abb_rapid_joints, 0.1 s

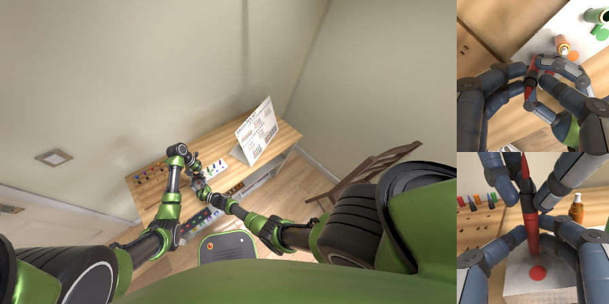R joints -39 2 53 137 -37 -52, 500 130 65, 91 39 -11, 40 -92 0, 8, tips 0 -13 145, 12 12 146, -12 12 146. L joints -7 9 90 33 -105 83, 506 130 110, 4 12 -99, -35 -93 -13, 13, tips 0 15 144, 12 -15 146, -12 -15 146. Torso joints 747. Base. Camera 103 -10 939, 53 -8 -84, -15 -99 0
T_ROB_R: MoveAbsJ [-39.1,2.3,53.1,137.2,-37.4,-51.6], vmax, fine, tool0;
T_ROB_R: g_MoveTo 7.6;
T_ROB_R: Set_thumb [0.0,-13.1,144.9];
T_ROB_R: Set_index [11.5,11.6,145.7];
T_ROB_R: Set_middle [-11.5,11.7,145.8];
T_ROB_L: MoveAbsJ [-7.0,9.4,89.7,32.5,-105.2,83.2], vmax, fine, tool0;
T_ROB_L: g_MoveTo 12.9;
T_ROB_L: Set_thumb [0.0,15.1,144.3];
T_ROB_L: Set_index [11.5,-15.1,146.1];
T_ROB_L: Set_middle [-11.5,-14.8,146.4];
Set_torso [747.1];
Set_base [0.0,0.0,0.0];

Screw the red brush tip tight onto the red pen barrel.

T_ROB_R: g_MoveTo 0.0;
T_ROB_R: Set_thumb [0.0,9.8,133.4];
T_ROB_R: Set_index [11.5,-8.6,136.3];
T_ROB_R: Set_middle [-11.5,-8.3,136.6];
T_ROB_L: MoveAbsJ [-7.2,6.0,93.9,30.7,-89.7,108.6], vmax, fine, tool0;
T_ROB_L: g_MoveTo 20.1;
T_ROB_L: Set_thumb [0.0,19.1,145.2];
T_ROB_L: Set_index [11.5,-17.4,146.1];
T_ROB_L: Set_middle [-11.5,-18.9,146.4];
Set_base [-0.1,-0.2,0.0];
